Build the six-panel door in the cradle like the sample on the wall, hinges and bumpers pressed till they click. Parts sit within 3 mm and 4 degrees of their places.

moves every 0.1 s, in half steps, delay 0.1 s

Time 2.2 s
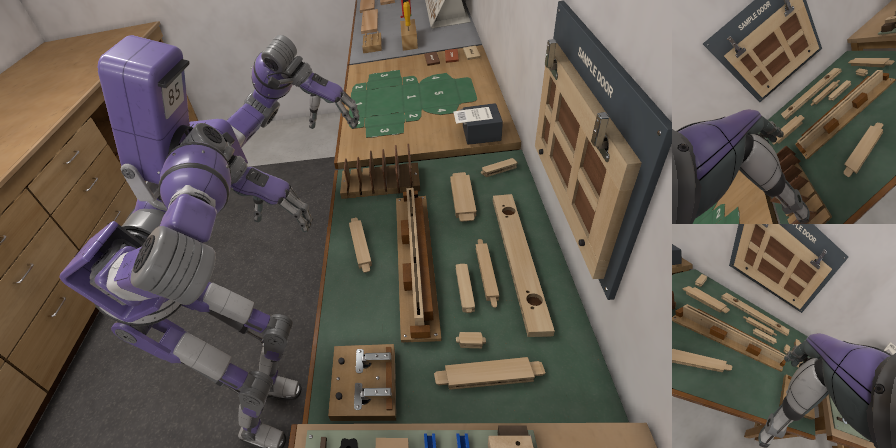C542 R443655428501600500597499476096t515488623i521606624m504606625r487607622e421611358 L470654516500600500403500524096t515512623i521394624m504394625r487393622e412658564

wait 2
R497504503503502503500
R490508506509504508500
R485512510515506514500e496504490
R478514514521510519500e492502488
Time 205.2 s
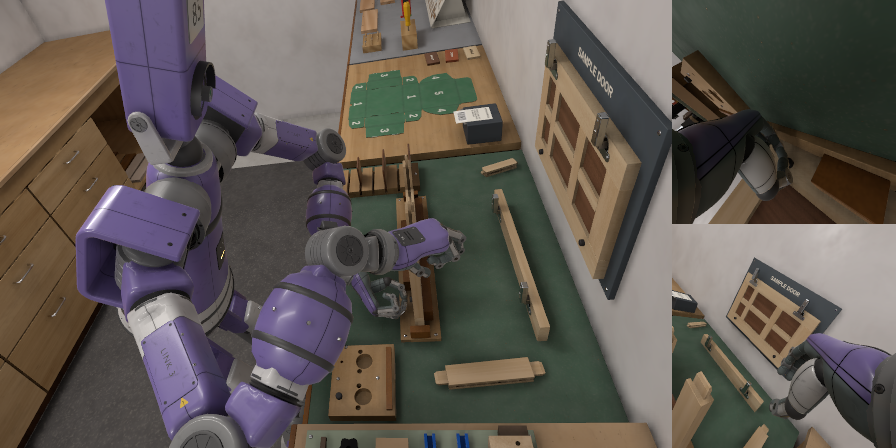C542 R517647377532593519586463535038t515520624i524573626m506573625r490540566e442634299 L504718412599511492512444582000t518461606i520449608m506457571r490460563e462664501

L510500499m500499498
L511500498r500500499
L516500500t501491495i501508495
L518500500t502485491i503513490m500500499r500500499
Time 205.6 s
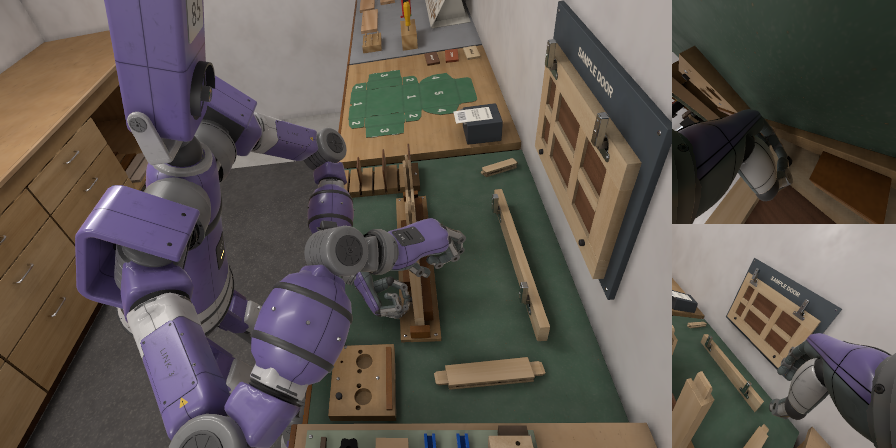C542 R517647377533593519586463535038t515520624i524573626m506573625r490540566e442634299 L506718412599511492513444582000t517461606i519450607m506456568r490459561e462663500

L523498502t503482488i503516488m500500497r500499497
L527500501t503482489i502515489
L530498498t504482490m500500497r500499497
L534498500i503515490m500499497
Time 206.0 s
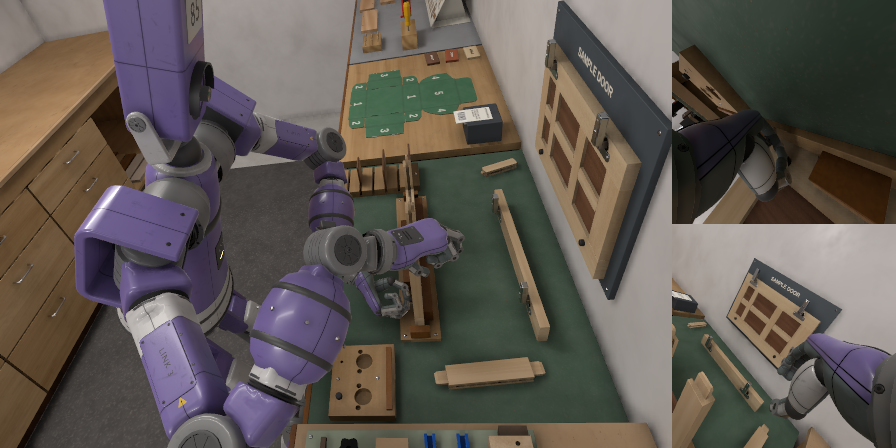C542 R517647378533593518586463535038t515520624i524573626m506573625r490540566e441634299 L506718412599512492514444582000t516460604i520451606m507456566r490458558e463663500

L503502500500500500500r500499498
hold
Lt504482489
Li503515488
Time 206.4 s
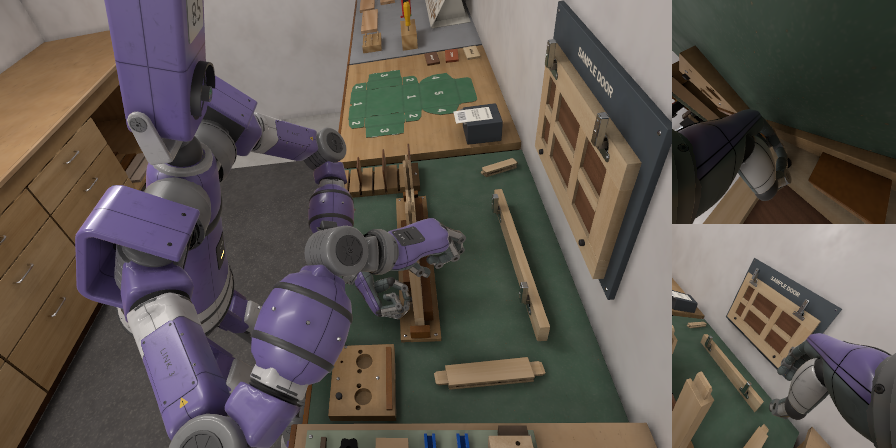C542 R517647377532593519586463535038t515520624i524573626m506573625r490540566e442634299 L506718412599512492514444582000t516460605i520450607m507455563r490457556e462663500

hold
Lt504482488
L496496501t504484490i503514490m500500501r500500501
L479492503t502492495i501505495m500501505r500502504
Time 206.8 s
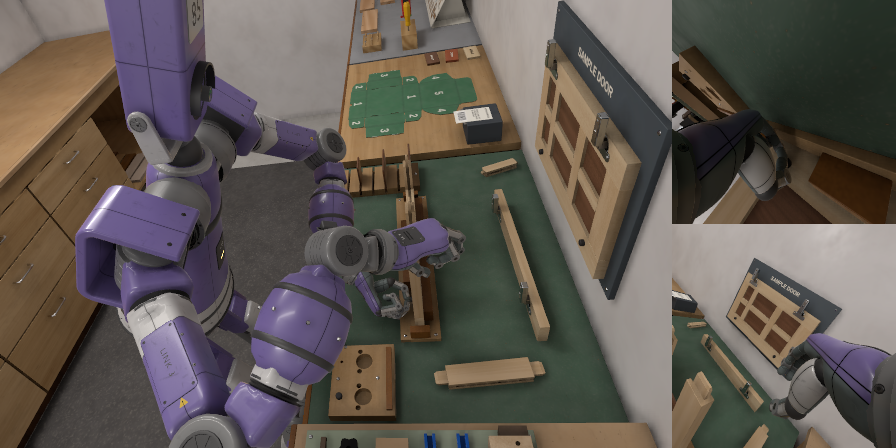C542 R517647377533593519586463535038t515520624i524573626m506573625r490540566e442634299 L506718412599512492514444582000t516459606i520450607m507455563r490457556e462663500

L460474503501500502500t501502499i499495500m500501508r500503507
L446444505504500502500t501505500i499491501m500501505r500501506e500488516
L458416507514498507500t501506501r500501506e522470510
L485402510530494516500t500504501m500500502e549450492
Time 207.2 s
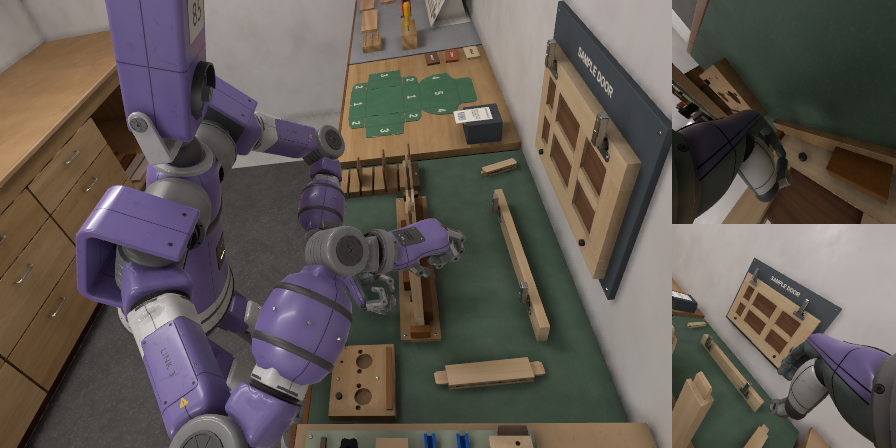C542 R517647377532593519586463535038t515520624i524573626m506573625r490540566e442634299 L497710413599514492514442580000t517462605i519444607m507456570r490459563e461662503

L509392513538494523500t500501501e568430481
L522386516534498524500m500500504
L527382519525500520500
L535382522517502517500
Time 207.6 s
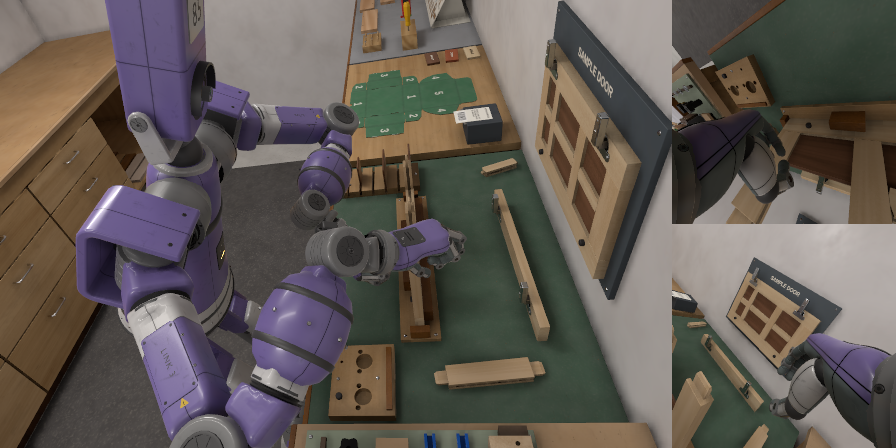C542 R517647377532593519586463535038t515520624i524573626m506573625r490540566e442634299 L499686416595530499523428565001t517464606i519441608m507456573r490460566e473648501

L546384526513504515500t500499500i500501500
L556388528509506513500
L564396534508506509500
L573410542508506506500
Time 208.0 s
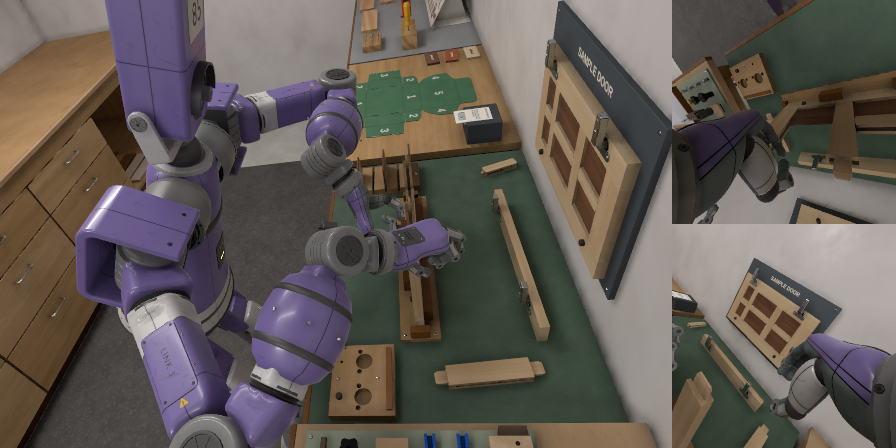C542 R517647377532593519586463535038t515520624i524573626m506573625r490540566e441634299 L509662422592540499533425557000t517464606i519442608m507456574r490460566e478627506

L586430550511506504500
L594460557516506500500
L599492563523506496500e491480513
L595526564529504494500
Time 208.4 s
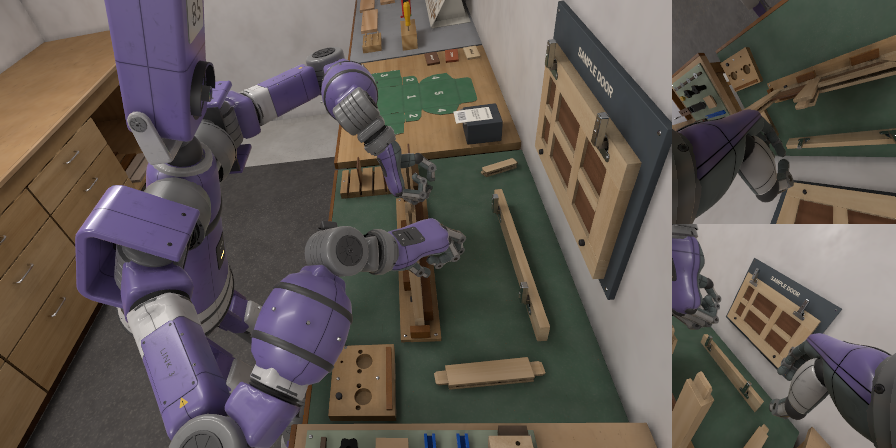C542 R517647377532593519586463535038t515520624i524573626m506573625r490540566e441634299 L528650434591541499537420547000t517464606i519442608m507456574r490460566e475616512

L584548560530500492500
L570562551530498492500
L555560540526498493500
L536546527519498494500
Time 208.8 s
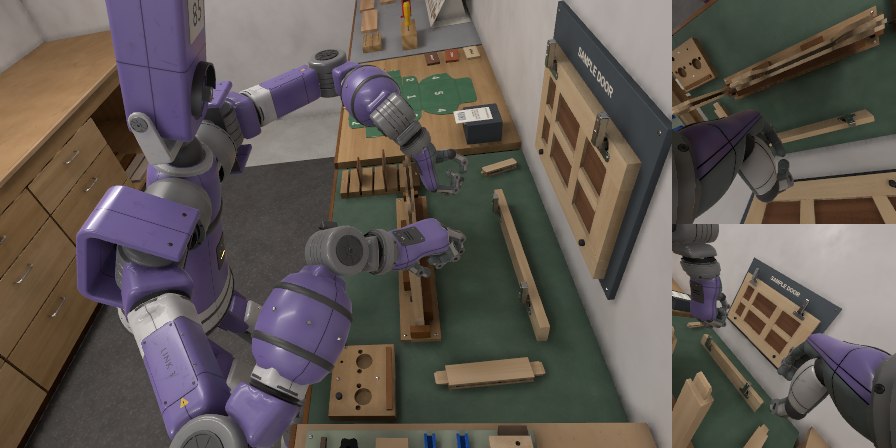C542 R517647377533593518586463535038t515520624i524573626m506573625r490540566e442634299 L545660446593537507533410529000t517464606i519442608m507456574r490460566e476617511

L519528516510498496500
hold
hold
hold
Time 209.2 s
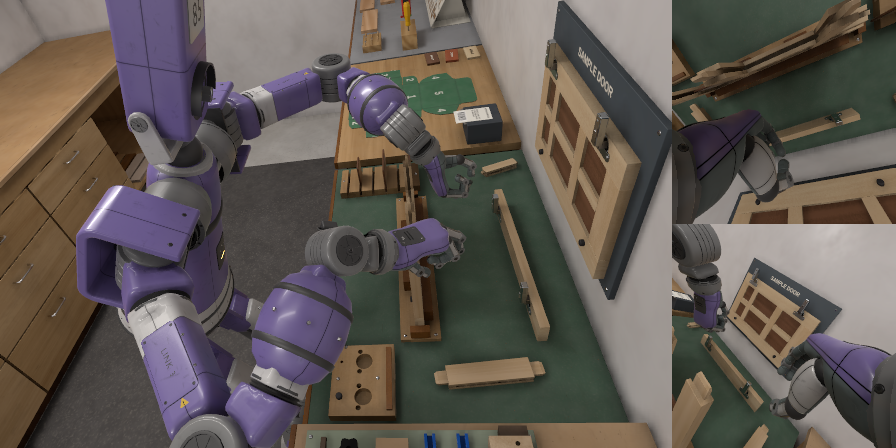C542 R517647377533593519586463535038t515520624i524573626m506573625r490540566e442634299 L549665449593534510531408523000t517463606i519442608m507456574r490460566e477620510

hold
hold
B506505500
B517514500
B527522500
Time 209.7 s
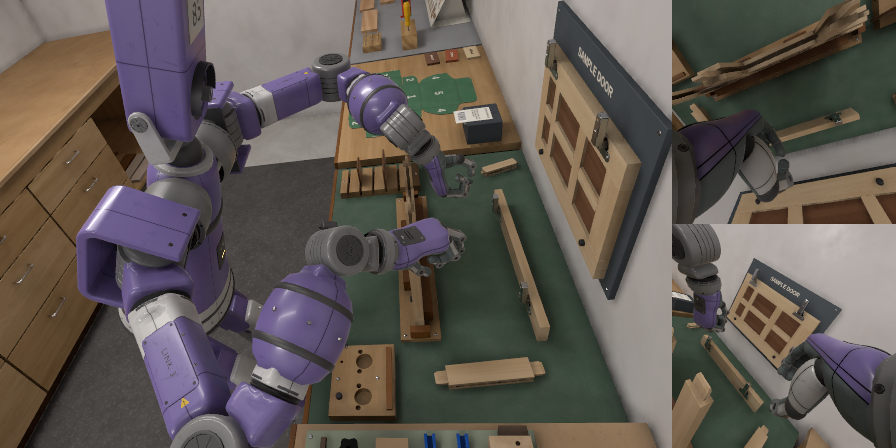C542 R518646378533593519586462535038t515520624i524573626m506573625r490540566e442634299 L550664450594534510531408523000t517463606i519442608m507456574r490460566e478620510

B532525500
B531525501
B525521501
B515513500
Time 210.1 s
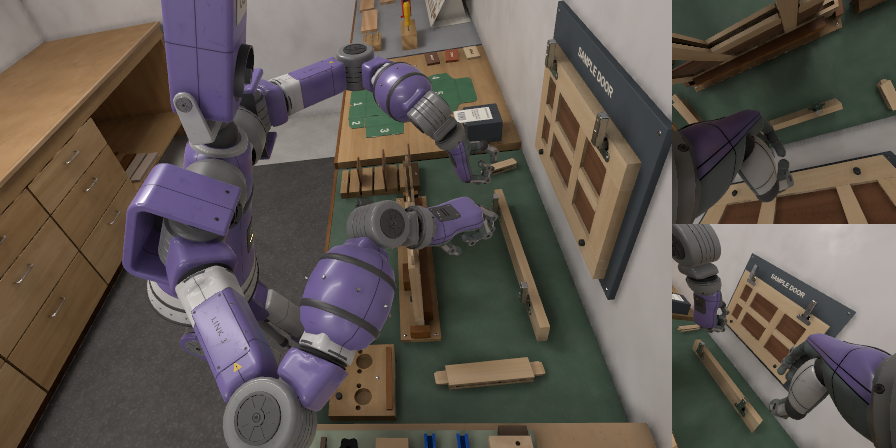C542 R534647389532593519586463535038t515520624i524573626m506573625r490540566e456634309 L565665460593534510531408523000t517463606i519442608m507456574r490460566e491620519

hold
hold
hold
L500500500
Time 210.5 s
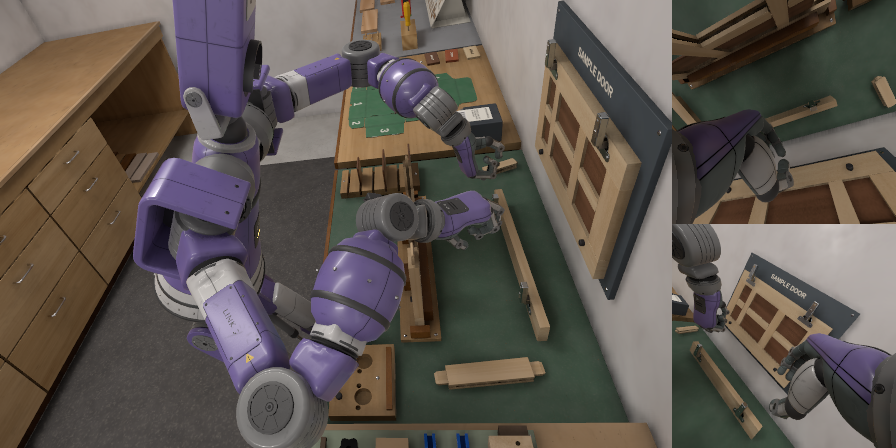C542 R535647390533593519586463535038t515520624i524573626m506573625r490540566e460634311 L566665461593534510531408523000t517463606i519442608m507456574r490460566e495620522

hold
hold
hold
hold
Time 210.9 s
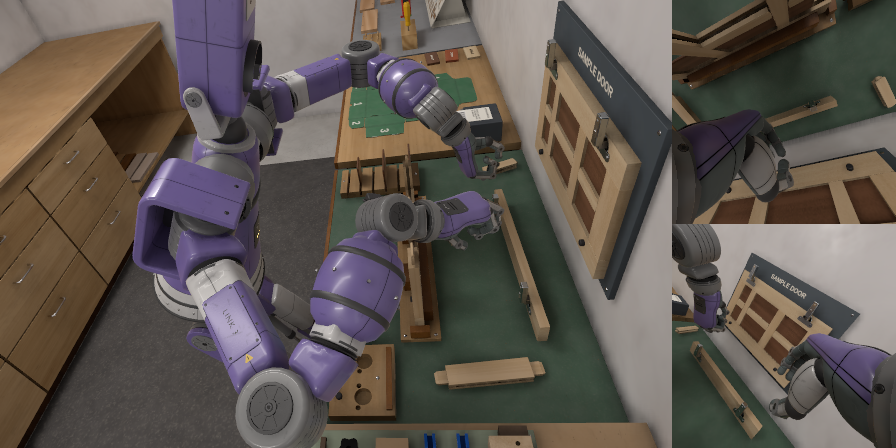C542 R535647390532593519586463535038t515520624i524573626m506573625r490540566e460634311 L567665462593534510531408523000t517463606i519442608m507456574r490460566e495620522

hold
hold
Lt500500501i499499502m500500501
Lt501507507i499490510m499500510
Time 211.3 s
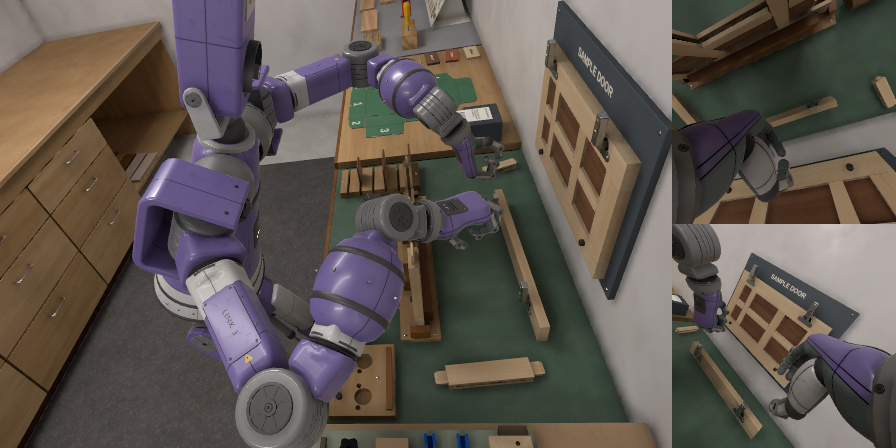C542 R535647390532593519586463535038t515520624i524573626m506573625r490540566e460634312 L567665462593534510531408523000t517464606i518442609m507456574r490460566e495620522

Lt500523517i498474517m498493529
Lt499539517i502461514m497466546
Lt500539509i506464505m500445539
Lt498525500i506482499m501448520
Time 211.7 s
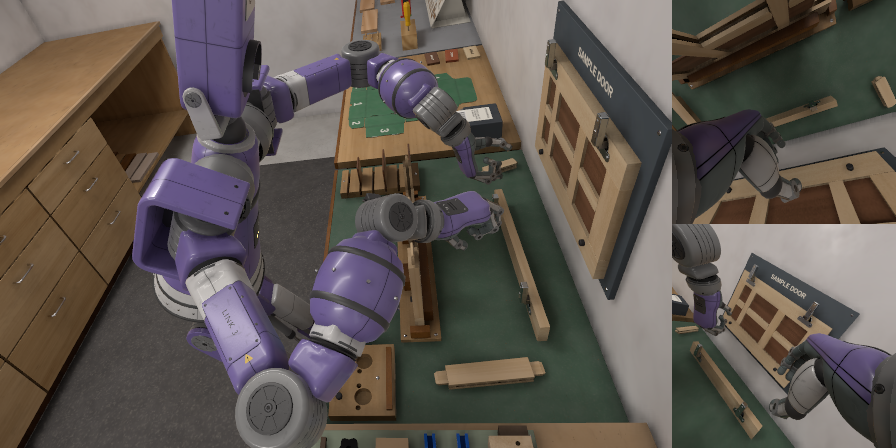C542 R535647390532593519586463535038t515520624i524573626m506573625r490540566e460634312 L567665462593534510531408523071t517500626i519402626m504427621r490460566e495620522

Lt498512497i504492498m503468503
Li502497499m501486499
Lm501495500
hold
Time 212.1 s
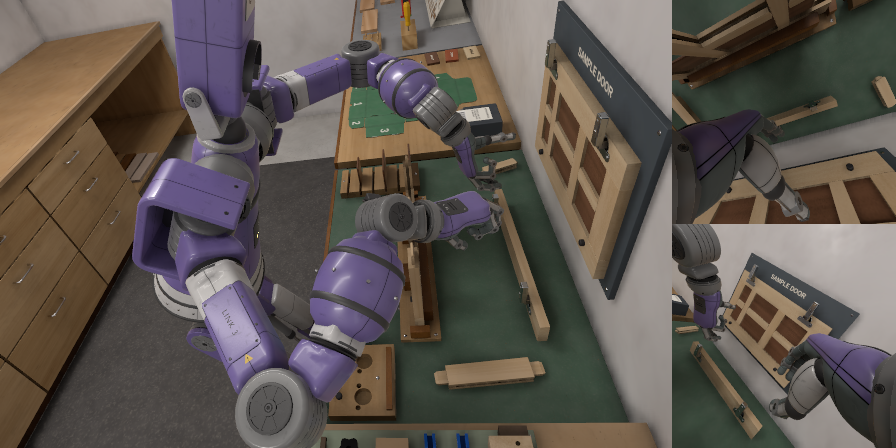C542 R535647390532593519586463535038t515520624i524573626m506573625r490540566e460634312 L567665462593534510531408523096t515512623i524394624m507394625r490460566e495620522

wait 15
Lt500498501i500502501
L502502509494492500500t500488502i500510501m500506500
L501504520489484499500t500483501i500515501m500512500
L503506534483474499500i500512500m500512500
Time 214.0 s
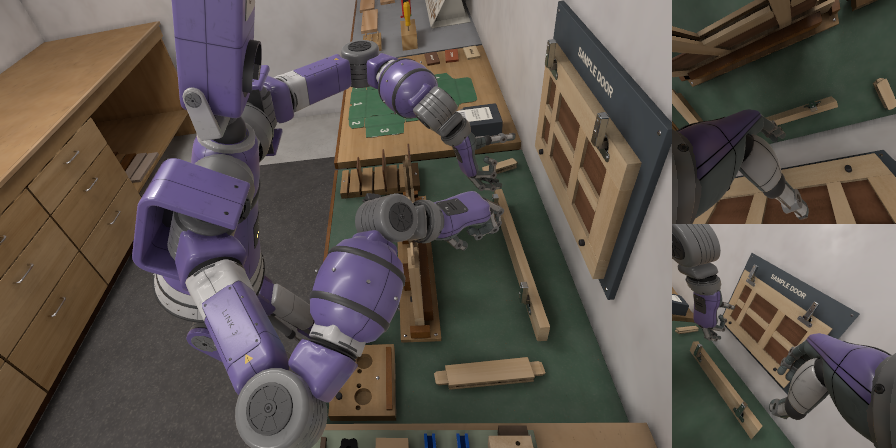C542 R535647390532593519586463535038t515520624i524573626m506573625r490540566e460634312 L567665463593534513530409527091t515505625i524401626m506397625r490460566e494620523

L505506543477466498500t500490500i500510500m500512500
L506508550473458497500t500493500i500512500m500512500
L503510553470454496500t500493500i500505500m500512500
L501510550472454498500t500495500i500504500m500505500
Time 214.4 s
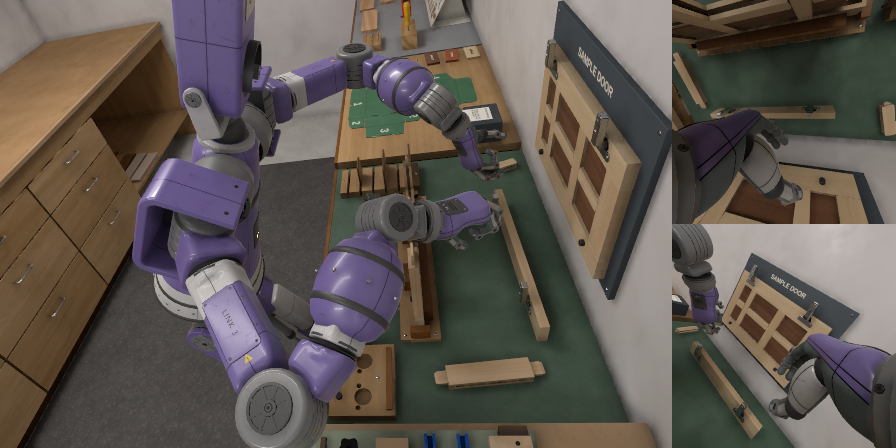C542 R535647390532593519586463535038t515520624i524573626m506573625r490540566e460634312 L568667474588537531518415550061t515491624i524417626m506414625r490460566e491622527

L501510550472454498500t500496500i500503500m500505500
L501510547472454495500t500492500i500506500
L500510543474454494500t500499500i500501500m500502500
L498510541472452495500t500492499i500504499m500505499
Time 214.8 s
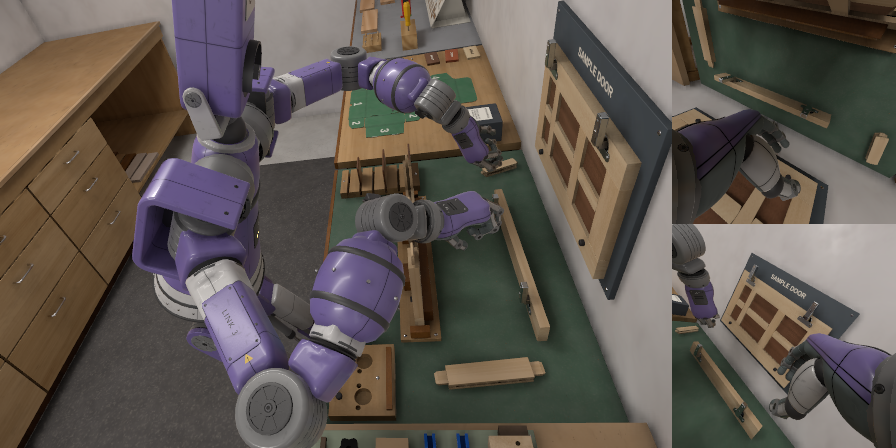C542 R535647390532593519586463535038t515520624i524573626m506573625r490540566e460634312 L567670486572545554491430571048t515484624i524421626m506420625r490460566e486626532

L497510539472454495500t500502500i500499500m500501500
L497510537474454494500m500499500e488502510
L497512537474452494500
L498510534474452491500m500499500
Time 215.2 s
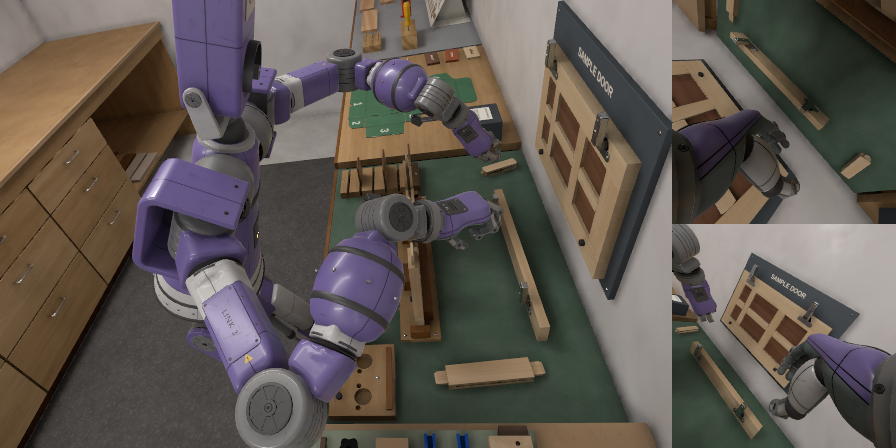C542 R535647390532593519586463535038t515520624i524573626m506573625r490540566e460634312 L566672495552554566462446575050t515485624i524421626m506420625r490460566e483627534

L498512531474452491500t500501500
L499512530474454491500
L499512530474454491500
L499512530474452488500
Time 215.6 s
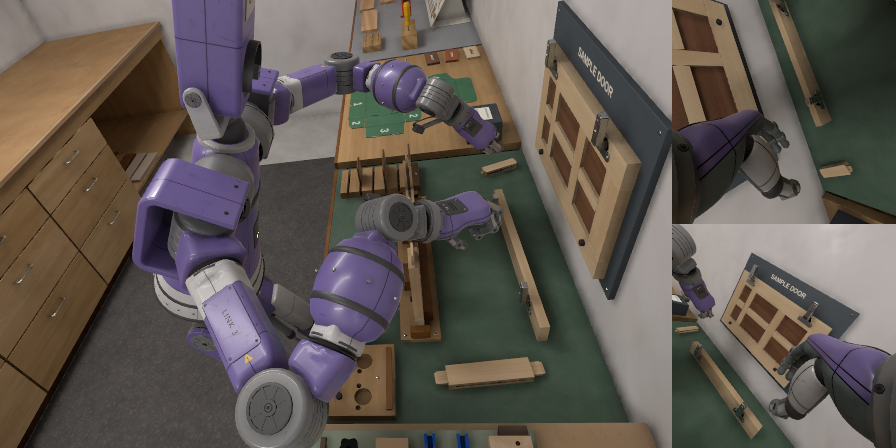C542 R535647390532593519586463535038t515520624i524573626m506573625r490540566e460634312 L565675502532565569433464565051t515486624i524421626m506420625r490460566e481629535

L499512527474452488500
L502510524475454487500
L502512524475454487500
L504514523475454487500
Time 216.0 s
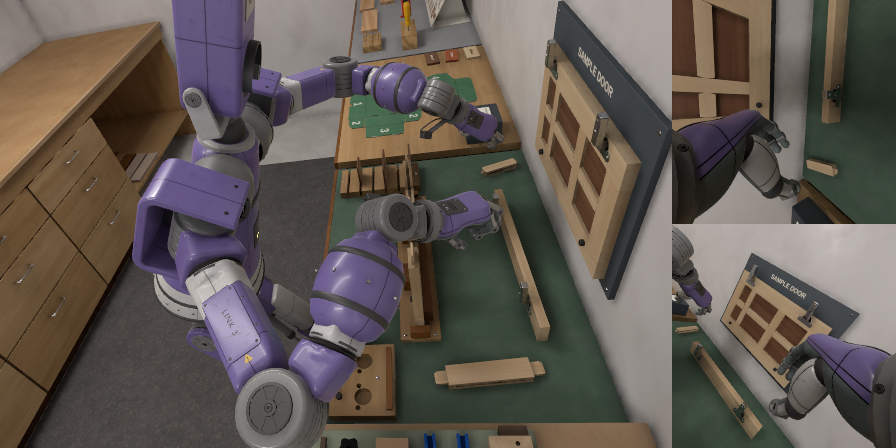C542 R535647390532593519586463535038t515520624i524573626m506573625r490540566e460634312 L564678507517575564413480546051t515486624i524421626m506420625r490460566e479632535

L504514523474452485500e499506498
L503514521476454484500
L505512522480458486500
L503510513487474491500
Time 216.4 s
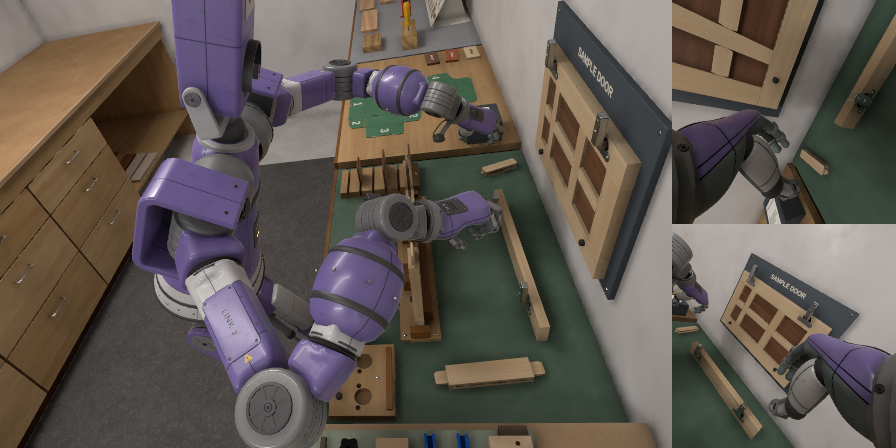C542 R535647390532593519586463535038t515520624i524573626m506573625r490540566e460634312 L565681511505585553401496515051t515486624i524421626m506420625r490460566e479633535

L501504504495490497500
hold
hold
hold
L502506509491480492500
